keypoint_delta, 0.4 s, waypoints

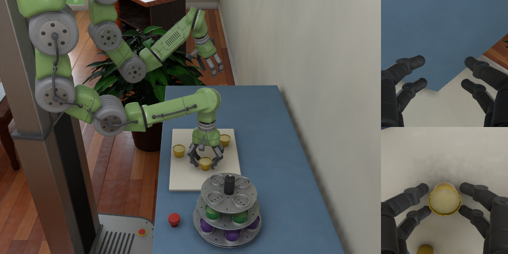R 54 877 1029, 0 100 0, -98 0 20, 42, tips 19 -29 146, 18 29 147, -18 29 146, -18 -29 146. L 92 747 1486, 29 94 18, -53 0 85, 54, tips 19 35 146, 18 -35 147, -18 -34 146, -18 34 146. Base. Camera 919, 0 58 82, 100 0 0

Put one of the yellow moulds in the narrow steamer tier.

R500500500487500503512500497t499507500i500492500m500494500r500506500 L500500500t500500500i500501500m500500500r500500500 B500500500
